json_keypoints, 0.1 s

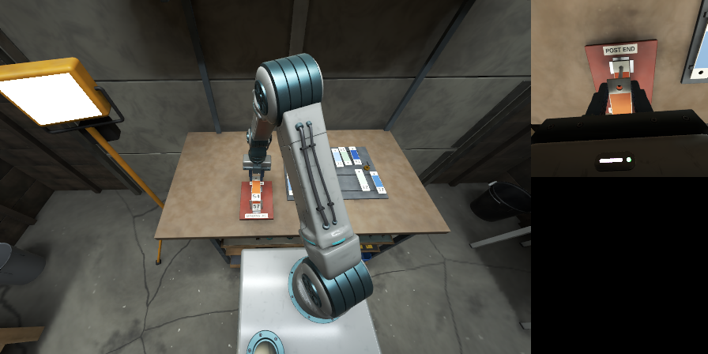R 491 176 111, -7 7 -99, -1 -100 -7, 35. Base. Camera -3 148 794, 59 -2 -81, -3 -100 0
{"arm": {"points": [499.0, 166.9, 230.8, 490.8, 203.0, 113.4, 490.3, 148.1, 109.5]}, "base": [0.0, 0.0, 0.000]}

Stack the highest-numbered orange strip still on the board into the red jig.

{"arm": {"points": [498.9, 167.0, 220.7, 490.8, 200.2, 103.1, 490.4, 151.2, 99.6]}}
